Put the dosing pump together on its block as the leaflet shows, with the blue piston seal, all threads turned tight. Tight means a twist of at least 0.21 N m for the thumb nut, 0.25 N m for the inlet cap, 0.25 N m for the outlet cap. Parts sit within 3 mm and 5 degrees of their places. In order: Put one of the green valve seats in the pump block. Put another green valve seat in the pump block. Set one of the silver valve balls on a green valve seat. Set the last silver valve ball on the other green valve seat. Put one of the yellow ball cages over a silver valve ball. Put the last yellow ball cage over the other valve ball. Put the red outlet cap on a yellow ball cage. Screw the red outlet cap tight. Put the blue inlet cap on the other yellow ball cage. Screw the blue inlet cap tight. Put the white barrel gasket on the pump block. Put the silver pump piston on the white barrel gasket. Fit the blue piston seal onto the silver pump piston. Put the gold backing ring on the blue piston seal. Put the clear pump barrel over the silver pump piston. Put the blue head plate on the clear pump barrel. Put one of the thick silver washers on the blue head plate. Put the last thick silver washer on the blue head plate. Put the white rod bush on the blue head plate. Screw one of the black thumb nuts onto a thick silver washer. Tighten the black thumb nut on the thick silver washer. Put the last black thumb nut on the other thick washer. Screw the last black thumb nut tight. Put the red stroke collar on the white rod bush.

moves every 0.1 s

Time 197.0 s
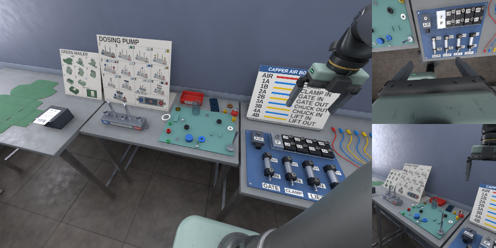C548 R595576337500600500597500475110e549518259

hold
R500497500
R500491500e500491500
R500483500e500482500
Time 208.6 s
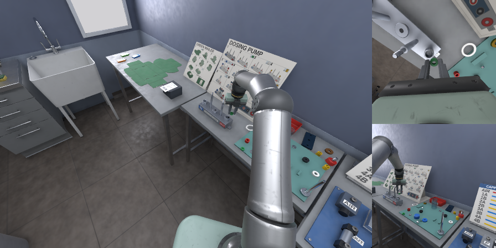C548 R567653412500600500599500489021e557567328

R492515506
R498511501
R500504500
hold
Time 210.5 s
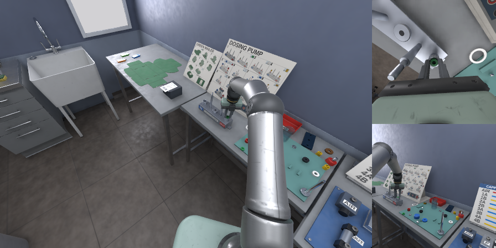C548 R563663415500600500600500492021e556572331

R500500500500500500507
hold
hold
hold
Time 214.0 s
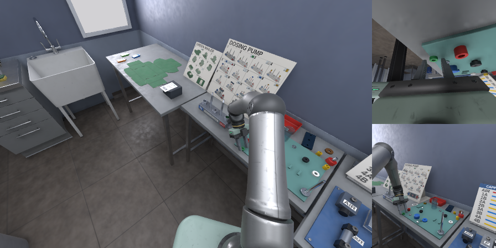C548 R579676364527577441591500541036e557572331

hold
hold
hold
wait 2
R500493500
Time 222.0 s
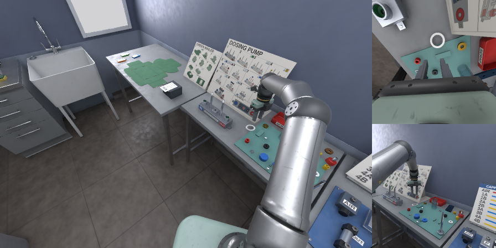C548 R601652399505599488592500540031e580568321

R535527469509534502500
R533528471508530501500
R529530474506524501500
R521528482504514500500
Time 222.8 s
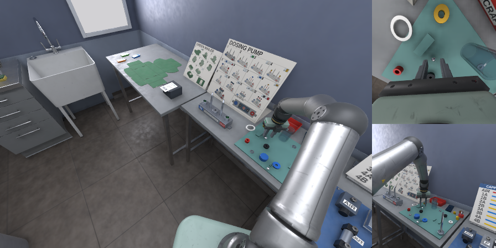C548 R618672383500600500600500491031e591565312

hold
hold
hold
R499505501
R499511501
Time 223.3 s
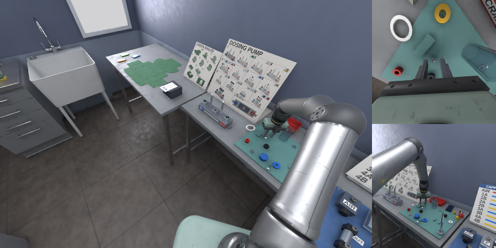C548 R618673384500600500600500491031e591565312

R499512500
R500508500
R500506500
R500504500
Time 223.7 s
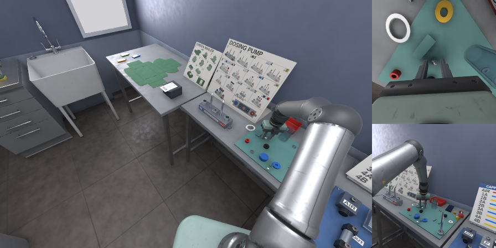C548 R618677384500600500600500491031e592568313

hold
R500500500
R500500500500500500479
hold
hold
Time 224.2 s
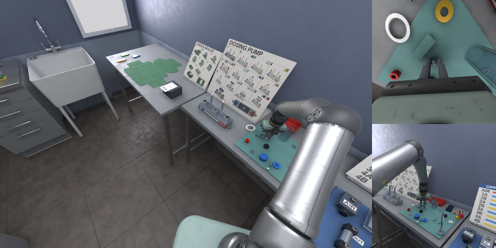C548 R618677384500600500600500491015e592568313

hold
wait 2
R500494500
R499486501
R491478505
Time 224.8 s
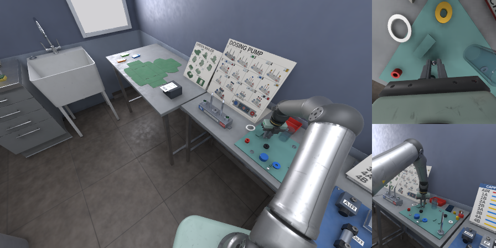C548 R617674384500600500600500491014e591566313

R481473511
R469472517
R461475522
R458480524
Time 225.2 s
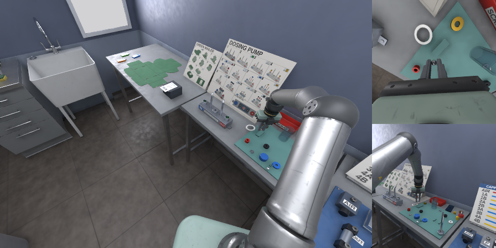C548 R605663391500600500600500491014e583561314

R457483525
R455485526
R455487526500499500500
R455490526
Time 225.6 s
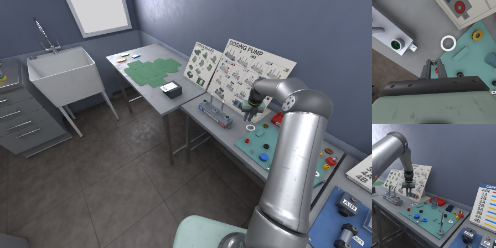C548 R588656401500600500600500491014e572561320

R455493525
R457499524e481515516
R462504522
R476512514
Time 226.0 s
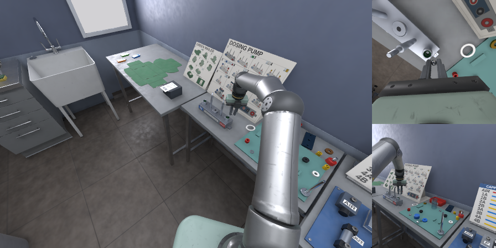C548 R568655412501600500600499492014e563568327

R488516507
R497511502
R499505500
hold
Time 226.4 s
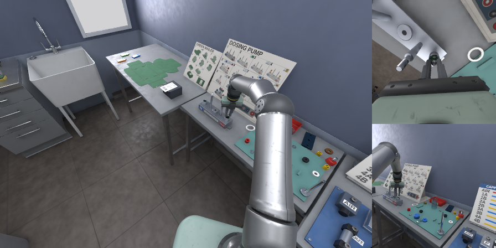C548 R563660415500600500600500492014e562571329

hold
hold
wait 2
R500502501
R500504501
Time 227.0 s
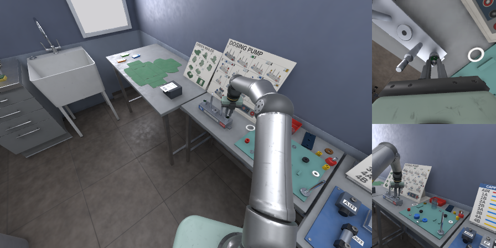C548 R563660415500600500600500492014e562571329

R500505500
R501505499
R501505500
R500504500
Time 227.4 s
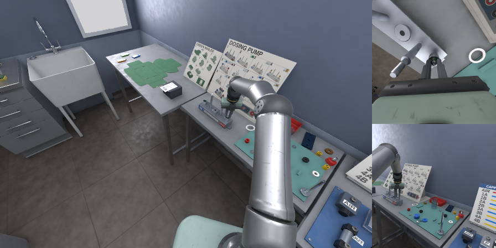C548 R564662415500600500600500492014e562572330

hold
R500501500
hold
hold
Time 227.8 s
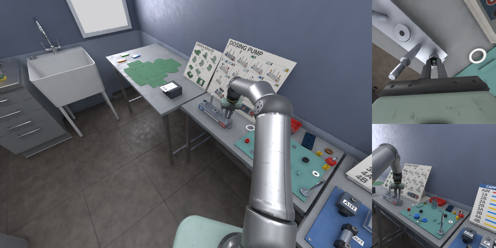C548 R563663415500600500600500492014e562573330

R500500500500500500510
R500500500500500500508
hold
hold
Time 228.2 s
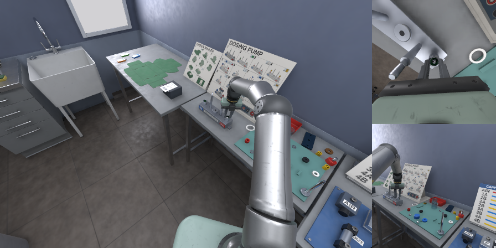C548 R563663415500600500600500492022e562573330

hold
hold
R500493500
R501485497
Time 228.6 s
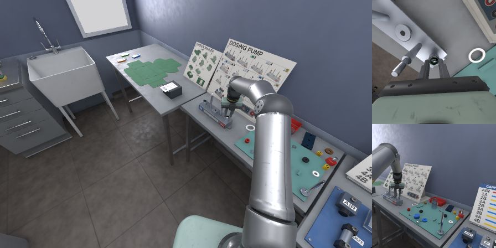C548 R564661415500600500600500492022e562572330

R507482483498500501500
R515484468495500501500
R522489456491500501500
R524494449488500501508
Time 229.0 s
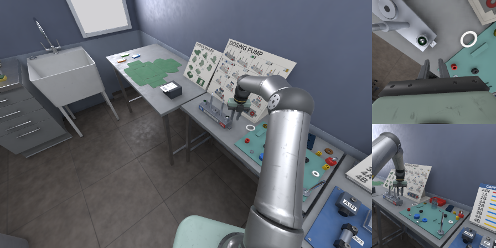C548 R569655402499600493600500492022e566562323

R526498445486500501500
R527501444484500501500
R527503444483500501500
R526505445483500501500
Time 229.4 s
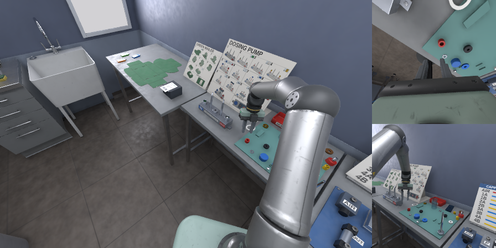C548 R582656374497595468600500492030e572556316

R526506445483500501500
R527509445483500501500e517502493
R526511446484500502500
R525512447485500501500
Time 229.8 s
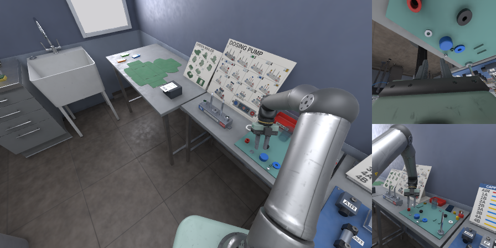C548 R594660350495584446600500492030e578555312

R523515450487500501500
R522519455490500501500
R515521470495500500500
R508520485
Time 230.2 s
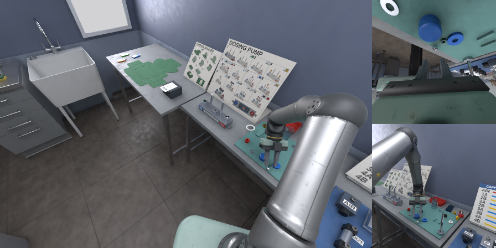C548 R601667334495577436600500492030e584557311

R502513495499500500500
R501505499
R500501500
hold
hold
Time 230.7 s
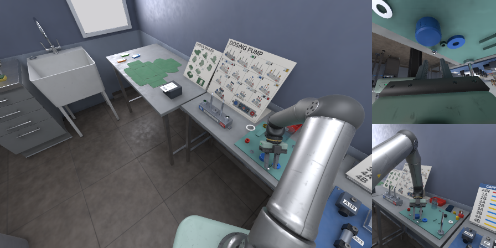C548 R602670333494576436600500492030e585559312

R502506502
R503511503
R502511502
R501509500
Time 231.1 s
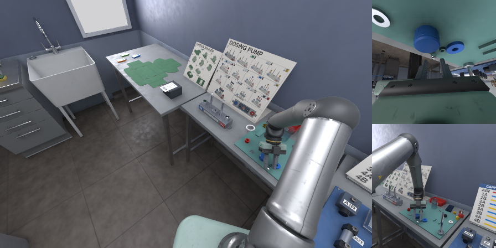C548 R603674333494576436600500492030e586562314

R500507500
R500504501
hold
hold
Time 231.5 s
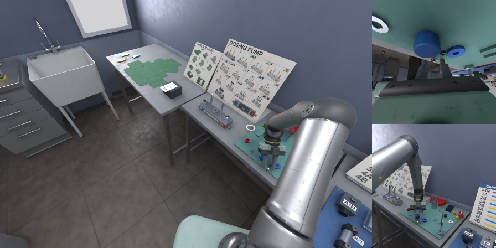C548 R603676334494576436600500492030e586564314

R500500500500500500480
hold
hold
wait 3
R500493500
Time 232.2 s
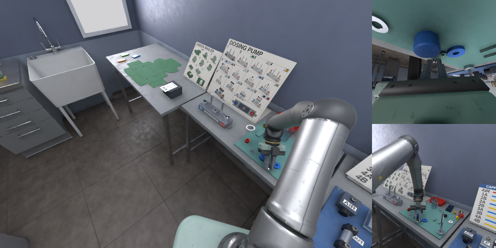C548 R603676334494576436600500492015e586564314

R499485501500499500500
R490480509500495500500
R480479518500490500500
R471480527500483500500
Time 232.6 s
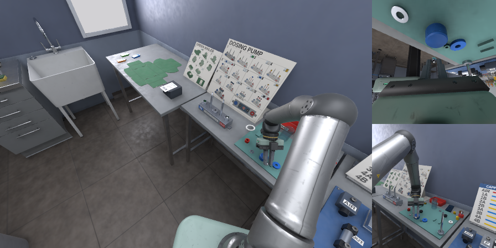C548 R600669336498577436600500497015e581559314

R466483533500476500500
R465486535500473499500
R466489535500471500500
R469491534500471500500e474501510
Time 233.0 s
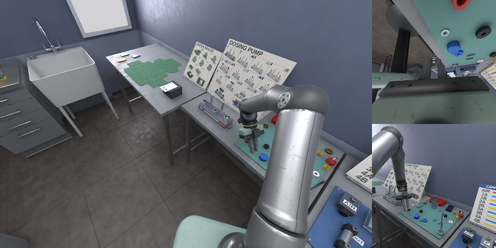C548 R583661353525577441592500539015e567557319

R470492533500472500500
R471492532500471500500
R472493532500471500500
R473494532500471500500
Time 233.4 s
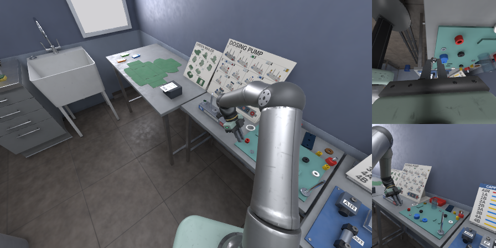C548 R570658368548577457566500575015e556557323

R475494532500471500500
R474494533500471500500
R475495533501472500500
R475496533501472500500
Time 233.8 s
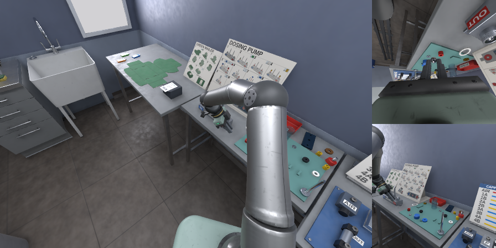C548 R559655382562577482527500596015e547557324

R475495534500471500500
R476496534500471500500
R476497535501471500500e495501501
R476497537501471500500
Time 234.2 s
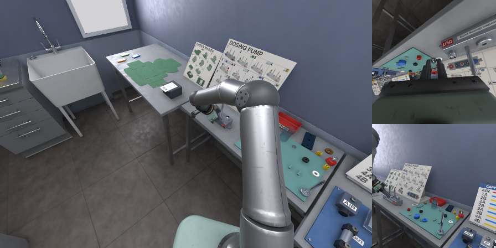C548 R549654396564576507488500599015e543557324

R476497539500471500500
R476497541500471500500
R477498543500471501500
R478500547500471501500
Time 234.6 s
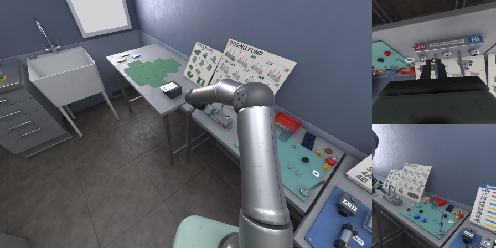C548 R537652416552577537442501581015e542560326

R480500551501472500500
R483502554501475500500
R489504556501480501500
R498506554501489501500
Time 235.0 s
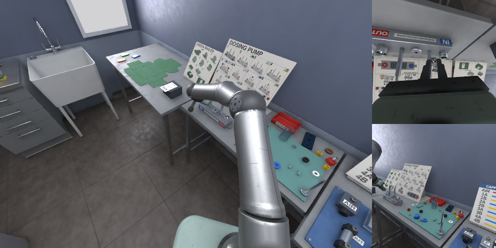C548 R530653440535577554416501554015e543572332

R506508549
R508510536
R509511522500500500500
R507507510
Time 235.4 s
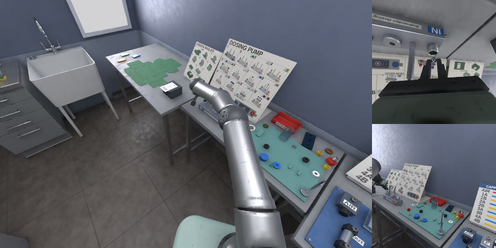C548 R532657456533577555414500551015e538592339

R503504503
R501501500
hold
hold
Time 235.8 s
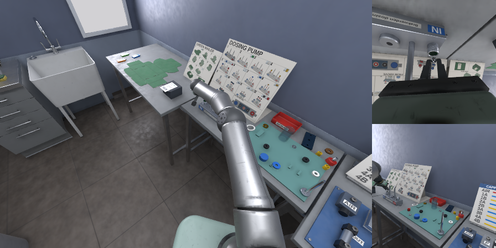C548 R533658457533577555414500551015e538594339

hold
hold
R500502500
R500505500
R500506500
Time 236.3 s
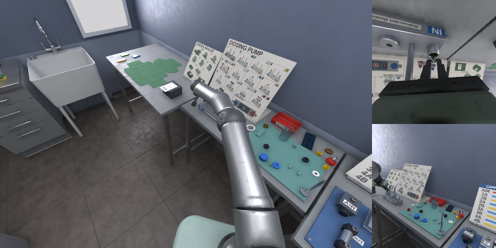C548 R533659457533577555414500551015e538594339

R500505500
R500505500
R500504500
hold
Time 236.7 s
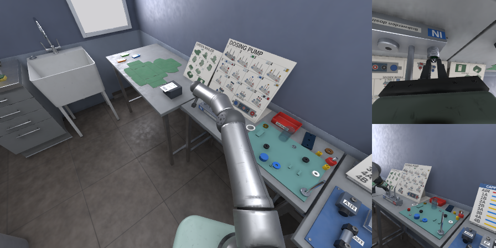C548 R533661457533577555414500551015e538595340

hold
R500500500500500500510
R500500500500500500507
hold
hold
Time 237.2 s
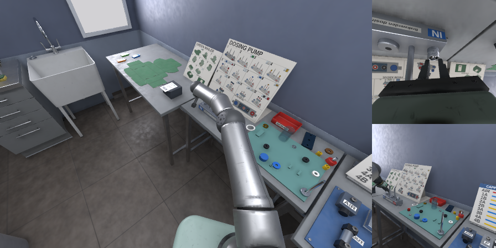C548 R533661457533577555414500551022e538595340

hold
hold
R500493500
R500484500
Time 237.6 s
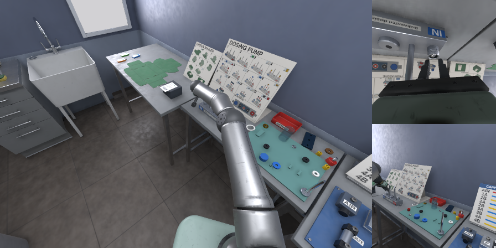C548 R533660457533577555414500551022e538595339

R500469500
R500457500e503482496
R500451500e503482495
R502453499500500500514
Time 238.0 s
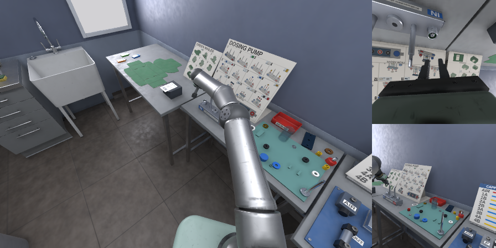C548 R533640457533577555414500551022e539588338

R509465493500502500500
R521478486499506501500
R536490477497512502500
R545497470496518503500
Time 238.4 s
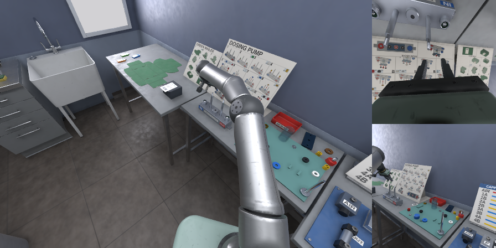C548 R545632449538579548422500562036e545577334

R549501467496522504500
R550503467495524505500
R550504468495525505500e522495494
R550505468496526506500e523498495
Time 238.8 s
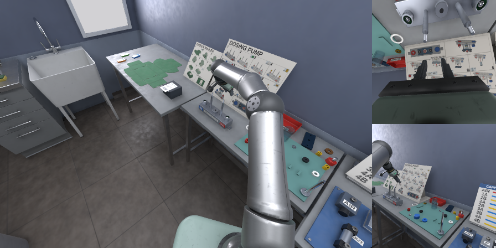C548 R567633434546584527450500586036e555570330

R550506469497527506500e522501496
R549506469497528507500
R548508469498529507500
R548508469498529507500
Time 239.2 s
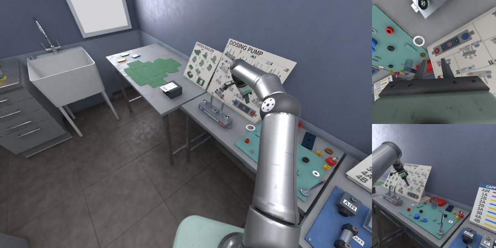C548 R589636420544590504491499600036e565570328

R547508470499528508500
R547508471501528508500
R547508470501528507500
R546509470502528507500
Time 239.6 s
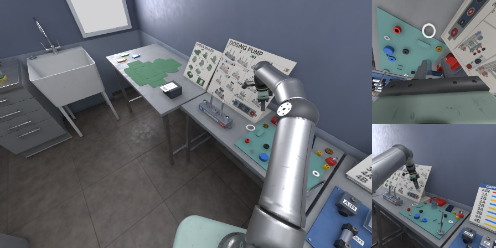C548 R607639408533594490530500596036e577573325

R545510471503528507500
R545509470503527506500e532506486
R545510471504527505500
R545511470505527505500
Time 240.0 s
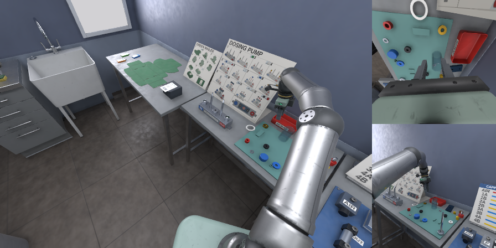C548 R630644393516598485571499571036e590575318

R544512470505525505500
R545512470505525504500
R544512471505524503500
R543513471506523503500
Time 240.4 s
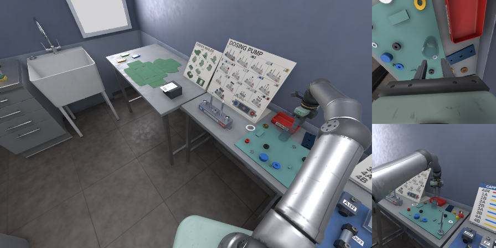C548 R650650380505599489592500539036e602577309

R544515470506523502500
R544516470505522501500
R543518471505520501500
R542520471505518501500
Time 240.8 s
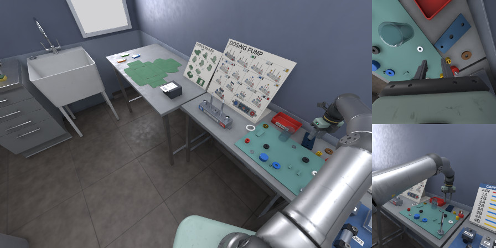C548 R669658366500600496600500507036e612581300

R539525472504515500500e520519481
R535527476503510499500
R523527485502505500500
R510523493
